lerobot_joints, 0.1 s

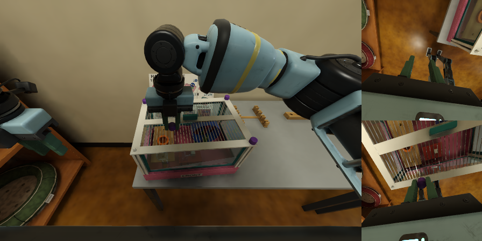R joints 122 9 -81 94 100 -99 83, 427 27 1083, -1 0 -100, 6 -100 -1, 21. L joints 130 76 -86 131 108 -103 57, 341 332 1083, 0 0 -100, 0 -100 0, 38. Torso joints 442. Base. Head 0 45. Camera 175 0 1356, 71 0 -71, 0 -100 0
{"right_j1.pos": 121.9, "right_j2.pos": 8.8, "right_j3.pos": -81.3, "right_j4.pos": 94.0, "right_j5.pos": 100.4, "right_j6.pos": -99.1, "right_j7.pos": 83.0, "right_grip.pos": 20, "left_j1.pos": 130.4, "left_j2.pos": 75.9, "left_j3.pos": -85.9, "left_j4.pos": 131.2, "left_j5.pos": 107.7, "left_j6.pos": -103.0, "left_j7.pos": 57.3, "left_grip.pos": 34, "t1.pos": 441.7, "forward.pos": 0.0, "left.pos": 0.0, "turn_left.pos": 0.0, "pan.pos": 0.0, "tilt.pos": 45.1}

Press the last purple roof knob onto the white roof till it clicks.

{"right_j1.pos": 122.3, "right_j2.pos": 0.4, "right_j3.pos": -81.2, "right_j4.pos": 88.9, "right_j5.pos": 99.9, "right_j6.pos": -98.6, "right_j7.pos": 85.8, "right_grip.pos": 0, "left_j1.pos": 130.4, "left_j2.pos": 76.0, "left_j3.pos": -85.9, "left_j4.pos": 131.2, "left_j5.pos": 107.7, "left_j6.pos": -103.0, "left_j7.pos": 57.3, "left_grip.pos": 34, "t1.pos": 441.7, "forward.pos": 0.0, "left.pos": -0.1, "turn_left.pos": 0.0, "pan.pos": -0.1, "tilt.pos": 45.1}
